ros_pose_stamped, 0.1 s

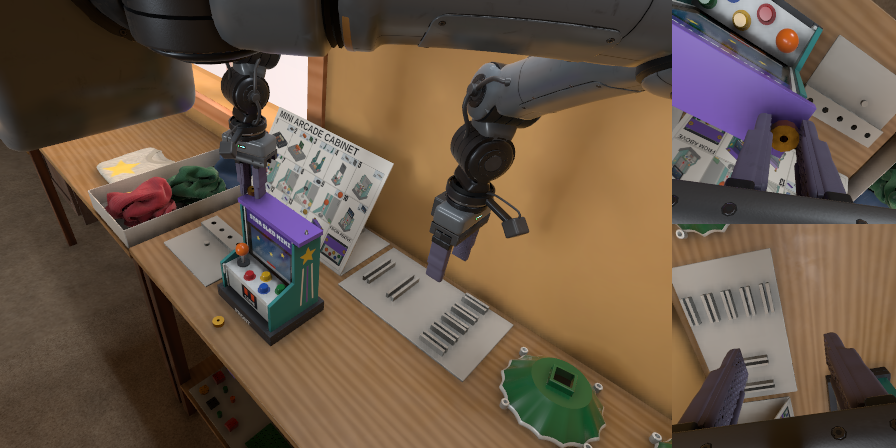R 404 -308 262, 0 0 -100, -100 0 0, 68. L 293 97 251, 0 -1 -100, -35 94 -1, 24. Base. Camera -122 -534 728, 58 55 -60, 71 -70 6
right_pose: {position: {x: 0.4038, y: -0.3083, z: 0.2615}, orientation: {x: -0.707, y: 0.707, z: 0.000, w: 0.002}}
right_gripper: {position: 0.0678}
left_pose: {position: {x: 0.2928, y: 0.0967, z: 0.2508}, orientation: {x: -0.180, y: 0.984, z: -0.003, w: 0.001}}
left_gripper: {position: 0.0239}
base: {forward: 0.0000, left: 0.0000, turn_left: 0.000}

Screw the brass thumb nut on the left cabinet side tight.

right_pose: {position: {x: 0.4035, y: -0.3085, z: 0.2615}, orientation: {x: -0.707, y: 0.707, z: 0.000, w: 0.003}}
left_pose: {position: {x: 0.2921, y: 0.0962, z: 0.2509}, orientation: {x: -0.197, y: 0.980, z: -0.005, w: -0.003}}
left_gripper: {position: 0.0389}
base: {forward: -0.0001, left: 0.0001, turn_left: 0.000}
